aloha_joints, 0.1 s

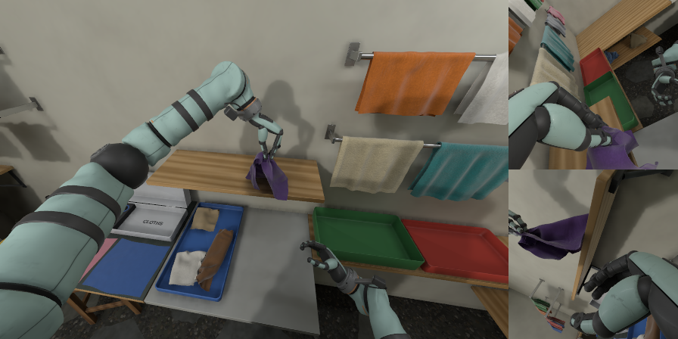R joints 0 16 -12 89 148 -67 21, 377 -94 281, -21 87 45, 96 27 -8, 28, tips 13 19 104, 18 60 105, 3 60 105. L joints 84 35 -44 68 134 -104 9, 514 36 503, -14 -1 -99, -22 98 2, 0, tips 14 -32 106, 18 -43 106, 3 -38 106. Torso joints 400. Base. Head 9 36. Camera 86 13 768, 80 12 -59, 15 -99 0
[1.463, 0.606, -0.776, 1.191, 2.335, -1.812, 0.160, 0.00, 0.014, -0.032, 0.106, 0.018, -0.043, 0.106, 0.003, -0.038, 0.106, 0.000, 0.272, -0.208, 1.561, 2.587, -1.170, 0.364, 0.35, 0.013, 0.019, 0.104, 0.018, 0.060, 0.105, 0.003, 0.060, 0.105, 0.400, 0.000, 0.000, 0.000, 0.149, 0.621]

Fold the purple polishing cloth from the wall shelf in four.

[1.452, 0.638, -0.774, 1.220, 2.396, -1.844, 0.178, 0.00, 0.017, -0.067, 0.088, 0.015, -0.022, 0.095, 0.005, -0.027, 0.099, 0.002, 0.289, -0.243, 1.562, 2.579, -1.137, 0.465, 0.35, 0.013, 0.019, 0.104, 0.018, 0.060, 0.105, 0.003, 0.060, 0.105, 0.400, 0.000, 0.000, 0.000, 0.149, 0.622]
